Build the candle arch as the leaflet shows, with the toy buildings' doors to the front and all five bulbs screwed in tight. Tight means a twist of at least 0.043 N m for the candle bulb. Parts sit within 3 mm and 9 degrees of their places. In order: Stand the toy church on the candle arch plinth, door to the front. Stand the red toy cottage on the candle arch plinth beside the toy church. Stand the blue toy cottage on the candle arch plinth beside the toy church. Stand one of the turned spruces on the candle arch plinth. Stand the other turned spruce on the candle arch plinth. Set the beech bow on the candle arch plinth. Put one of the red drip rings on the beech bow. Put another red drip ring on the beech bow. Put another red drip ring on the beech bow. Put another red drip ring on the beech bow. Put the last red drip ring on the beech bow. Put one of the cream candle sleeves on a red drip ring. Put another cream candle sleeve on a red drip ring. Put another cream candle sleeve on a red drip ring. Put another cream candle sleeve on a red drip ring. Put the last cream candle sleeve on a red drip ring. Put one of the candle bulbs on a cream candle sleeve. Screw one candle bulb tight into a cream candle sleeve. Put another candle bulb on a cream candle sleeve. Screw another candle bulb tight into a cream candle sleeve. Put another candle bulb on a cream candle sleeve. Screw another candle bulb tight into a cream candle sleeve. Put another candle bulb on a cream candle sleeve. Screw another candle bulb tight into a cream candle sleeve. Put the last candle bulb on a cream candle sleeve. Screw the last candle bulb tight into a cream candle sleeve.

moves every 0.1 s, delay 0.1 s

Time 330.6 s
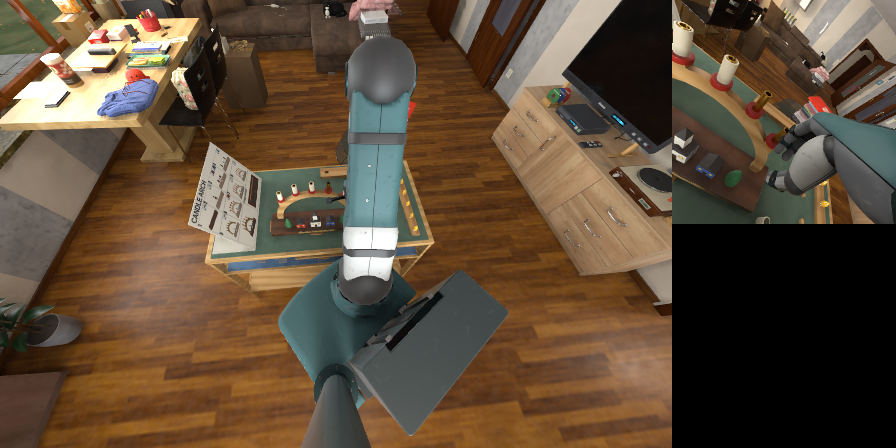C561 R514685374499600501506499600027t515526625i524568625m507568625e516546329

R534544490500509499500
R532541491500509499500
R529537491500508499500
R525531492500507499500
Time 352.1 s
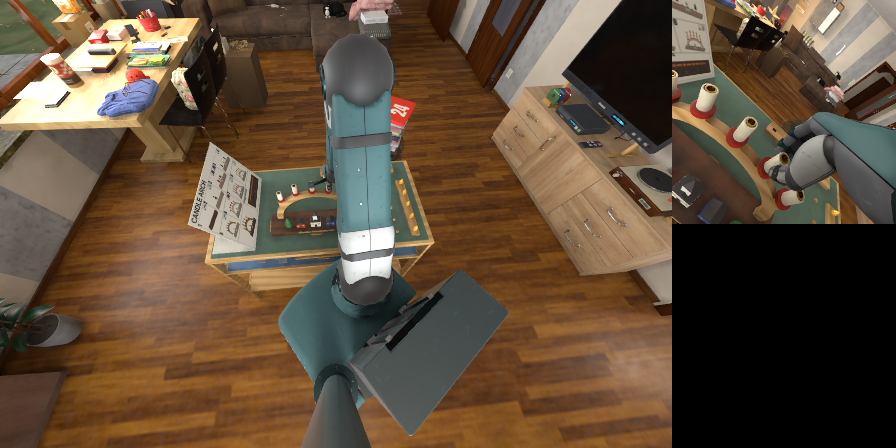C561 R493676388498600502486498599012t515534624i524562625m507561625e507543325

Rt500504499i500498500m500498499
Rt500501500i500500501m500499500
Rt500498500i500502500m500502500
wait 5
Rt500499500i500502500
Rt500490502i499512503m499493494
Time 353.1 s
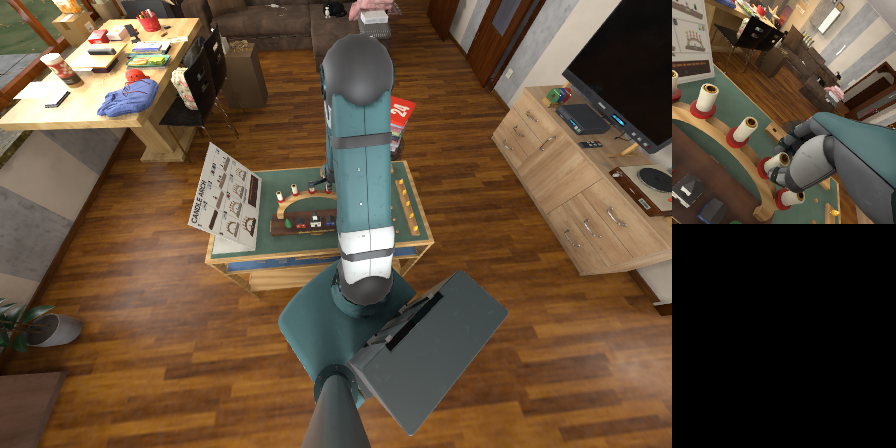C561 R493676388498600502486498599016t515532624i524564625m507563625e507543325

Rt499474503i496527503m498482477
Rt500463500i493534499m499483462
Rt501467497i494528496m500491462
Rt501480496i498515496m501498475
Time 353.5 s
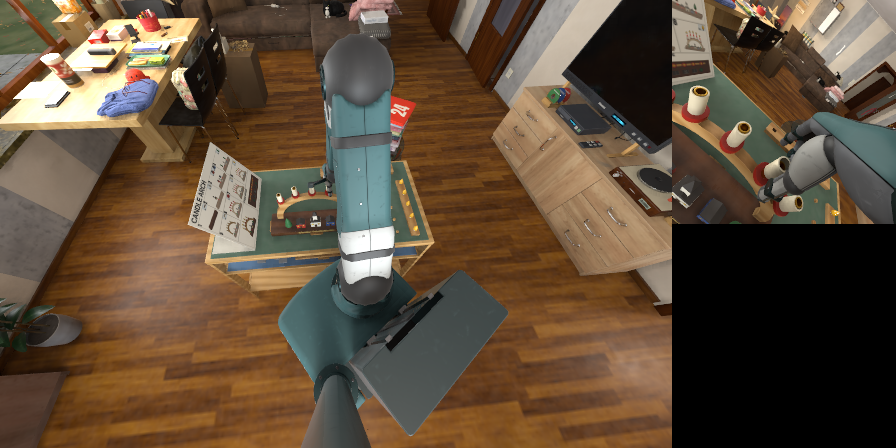C561 R493676388498600502486498599054t515502626i519596627m505544593e507543325

Ri498506498m501498491
Ri498502499m501499495
hold
Rt500501501i499498501
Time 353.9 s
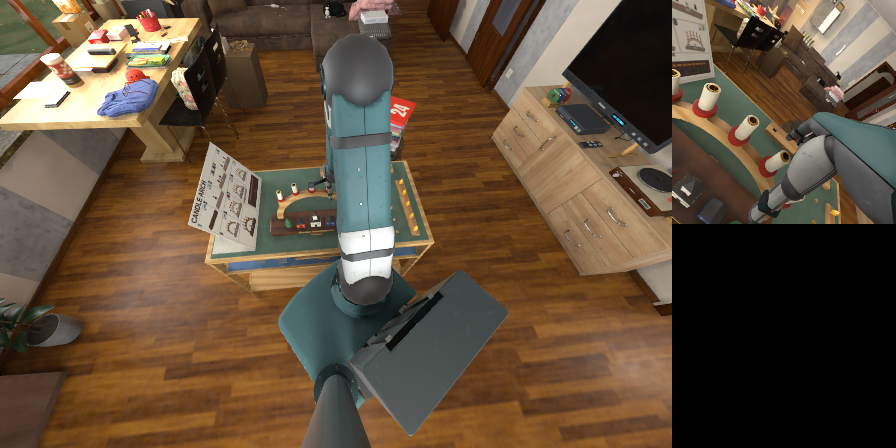C561 R493676388498600502486498599071t515488623i516605624m506543576e507543325

R501494500t500511501i500486501
R502486500t500513501i500489501
R508486501500502500500t500513501i500488500
R515492502500504500500i500488500
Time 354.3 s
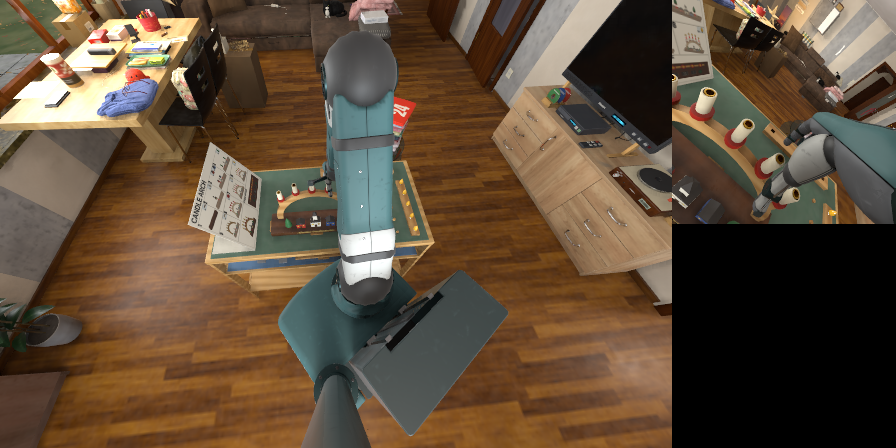C561 R494673388498600502487498599055t515498624i515593625m507543574e507542322

R525503503500506500500i500487500
R534511504499508500500t500502498i500488500
R543518505499511500500t500508499i500488500
R549522507500512500500t500511500i500488500
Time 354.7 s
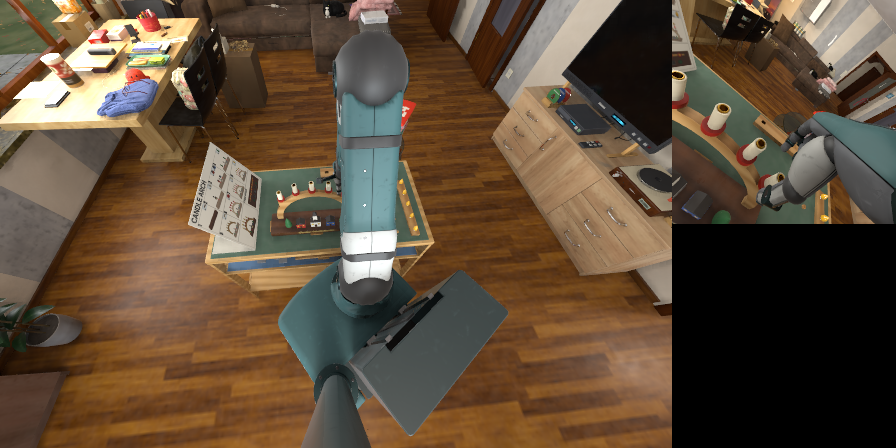C561 R504675390499600502497498600040t516505625i515578625m507543574e511542323

R553525507500512499500t500511500i500495500
R554526507500512499500t500511500i500496500
R555526506500513499500t500510500
R555526506500512499500t500499500
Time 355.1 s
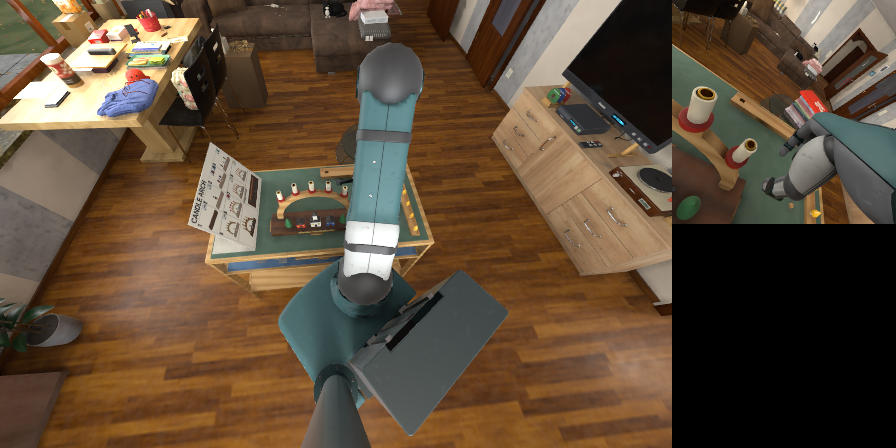C561 R525685392499600501514499599022t516519624i515569625m507543574e520549332

R555526506500512499500t500503499i501494499m500500499
R555525506500512499500t500505500i500499500m499500500
R555525506500511499500t499505500
R555526506500511499500t499501500
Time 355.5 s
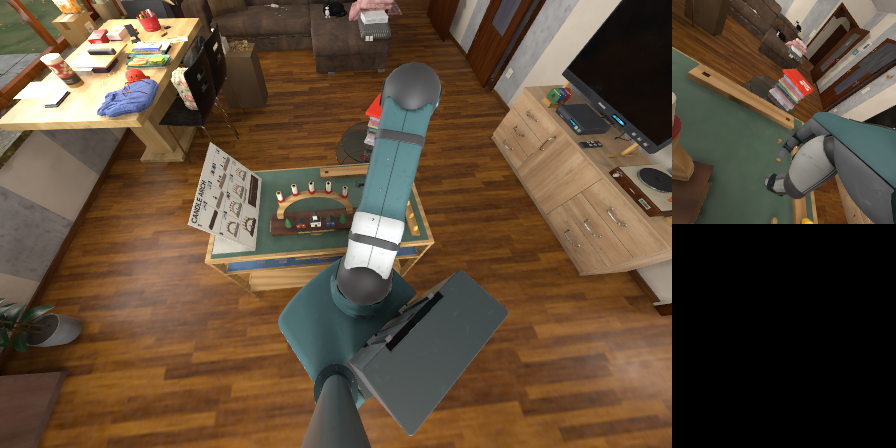C561 R546695395499600501531499595016t516524624i516566625m506543574e532558339

R555526506500510499500t499501500
R555526506500510499500t500502500
R553524506500509499500t500502500
R549523505500508500500
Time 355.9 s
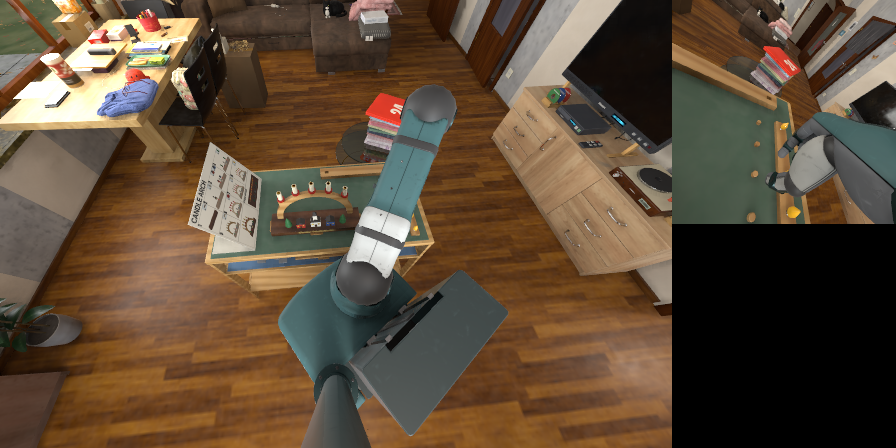C561 R567706398500600500544500590014t515526624i516567625m506543574e544569343

R543520504500507500500
R536517503500506499500
R529512503500504499500
R522509502500503499500
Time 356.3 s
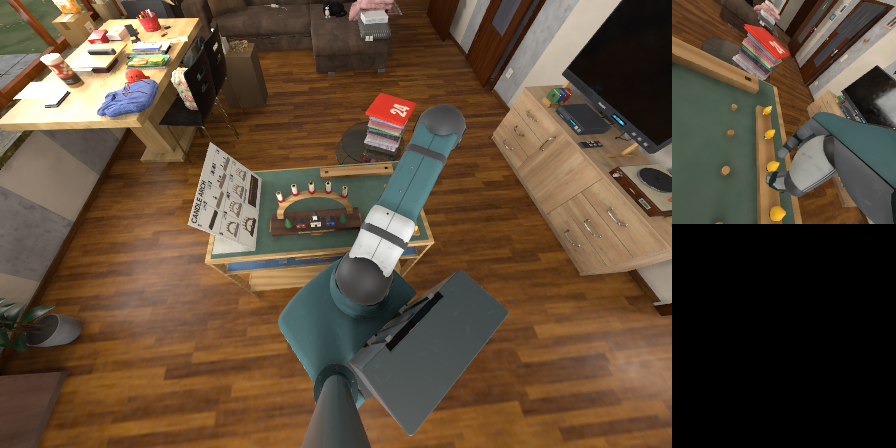C561 R583714399500600500552500585014t515526624i516567625m506543574e554579344

R513506501
hold
R501500499
hold
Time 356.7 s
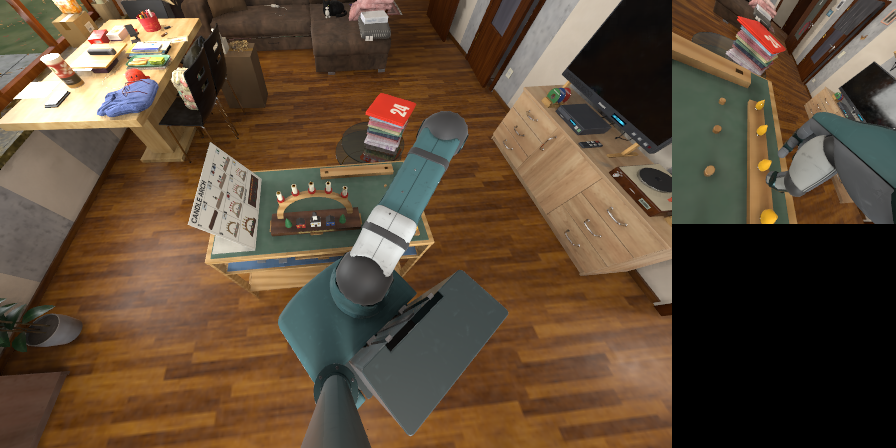C561 R588716400500600500554500584014t515526624i516567625m506543574e557583344

hold
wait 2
R503508505
R506516510
R505522509
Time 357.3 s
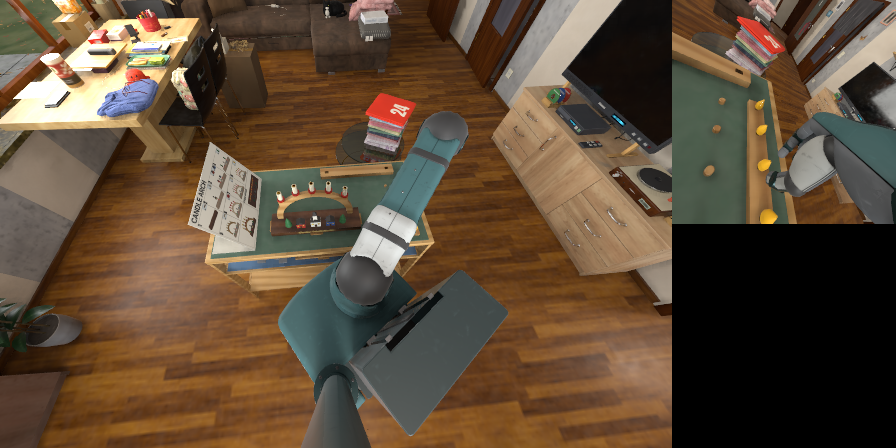C561 R589717401500600500554500584014t515526624i516567625m506543574e557584345

R502523505
R500521501
R500516500
R500509500
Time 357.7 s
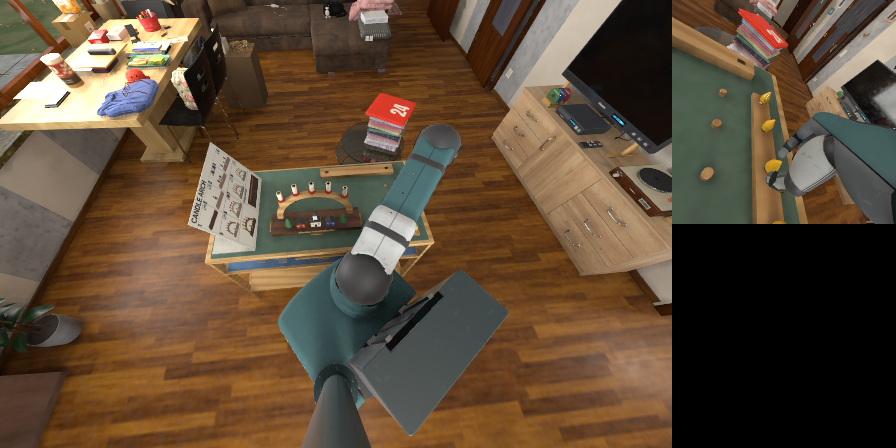C561 R590726403500600500554500584014t515526624i516567625m506543574e559593347

hold
R500500500
hold
Rt500505500i499495500
hold
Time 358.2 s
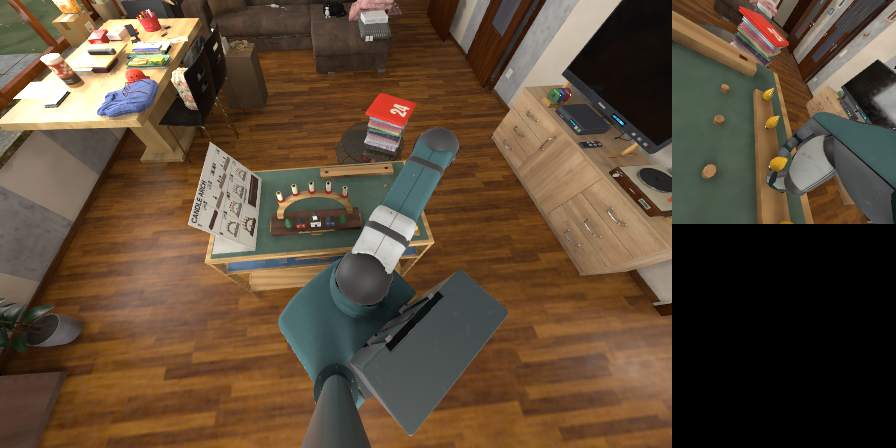C561 R590728403500600500554500584014t515526624i516567625m506543574e559595348

Ri500495500
Rt500504500i501494500
Rt500504500i501494500
Rt500500499i500498500
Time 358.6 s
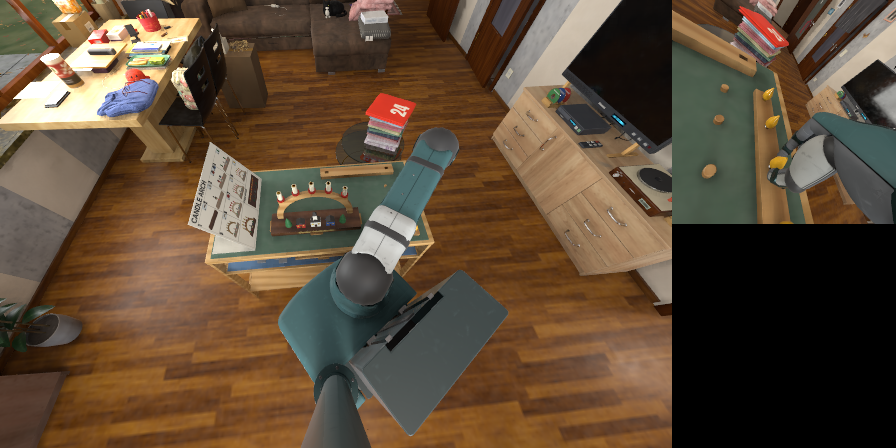C561 R590728403500600500554500584006t515531624i516561626m506543574e559595348

Rt501506498i501493497m500500499
Rt501512496i502488495m501500497
Rt501516495i502485494
Ri502487495m500500497
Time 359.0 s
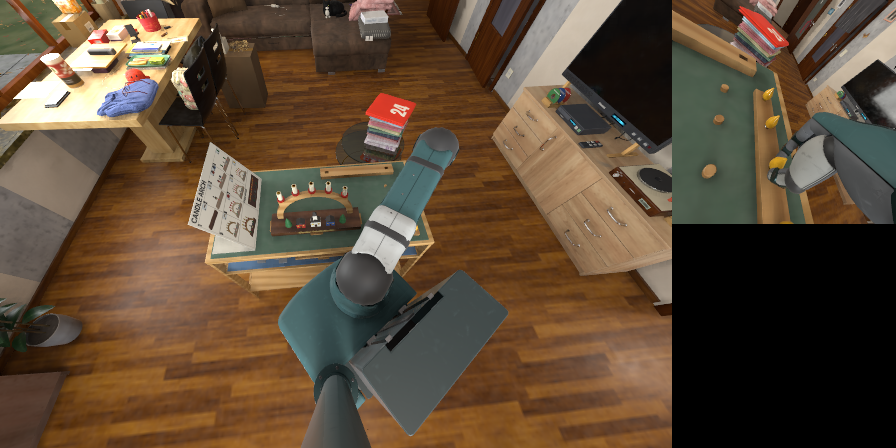C561 R590728403500600500554500584005t515531624i516559625m506543573e559595348

Rm500500497
Rt502515495m500500497
Rm500500497
R500498500
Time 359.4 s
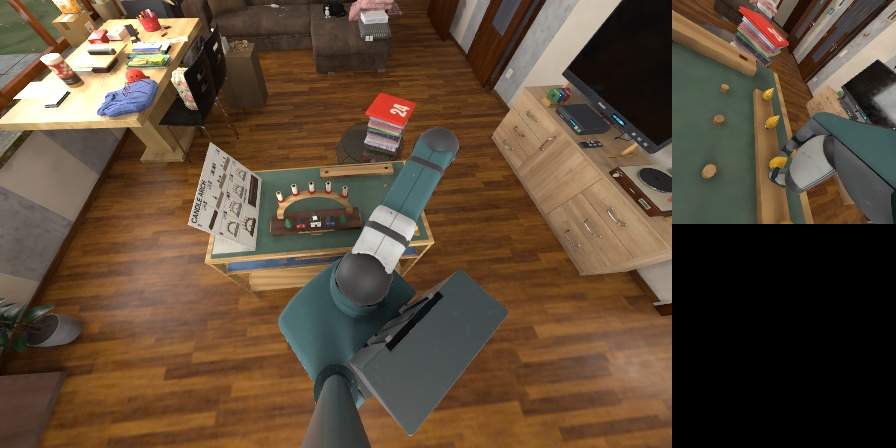C561 R590728403500600500554500584004t515532624i516559625m506544569e559595348

R499490500m500500497
R497481499
R490476499500499500500t502514496i503486495m500500497
R482474498500497500500
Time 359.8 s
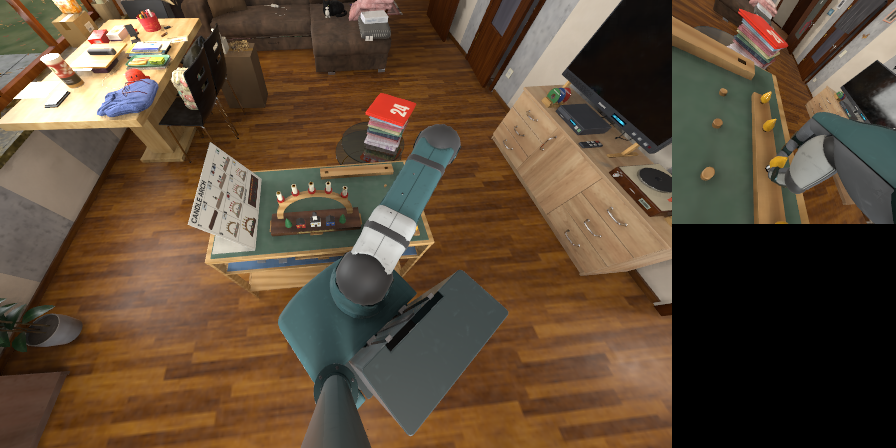C561 R589725403500600500554500584004t515533624i516559625m507544566e558591347

R470472496500495500500
R461470495500494500500i501486495m500501498
R455470494500493501500
R452470495499492501500
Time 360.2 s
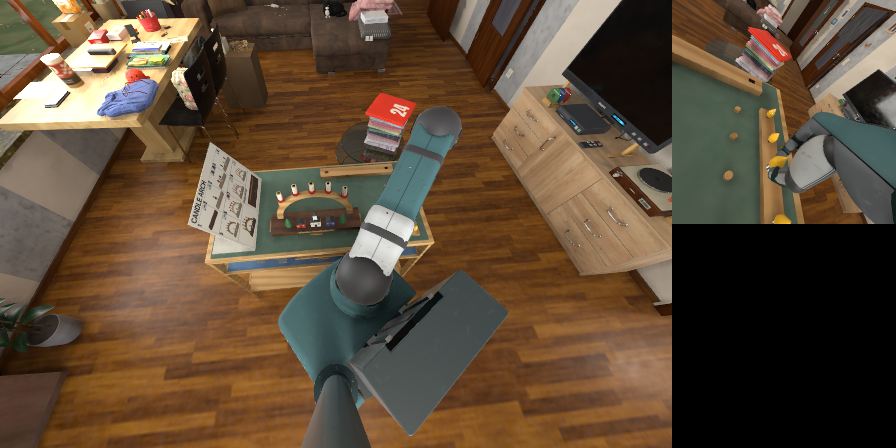C561 R579713401500600501548499587004t515533624i517559625m507544564e552579346

R451470495499491501500
R451469495500491500500
R451469495500491500500
R450469495500491501500
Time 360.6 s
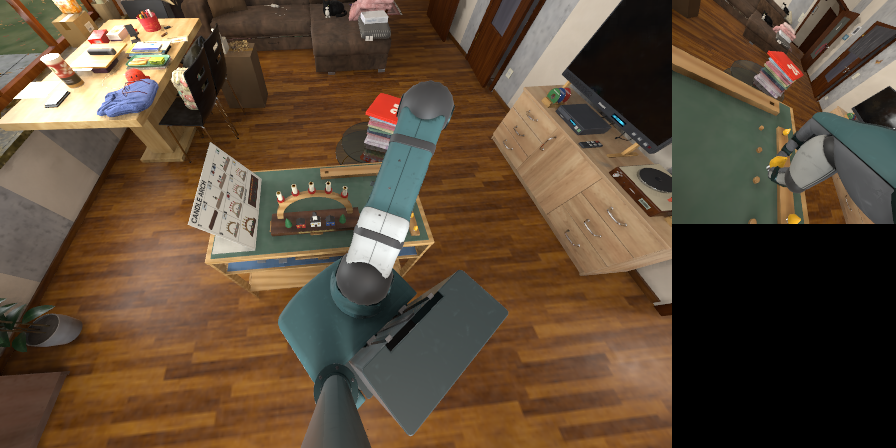C561 R560701399500600500538500593004t515533624i516559625m507545563e541565342

R450469495499490501500
R450469495499490501500
R450469495500489501500
R449469495500489501500
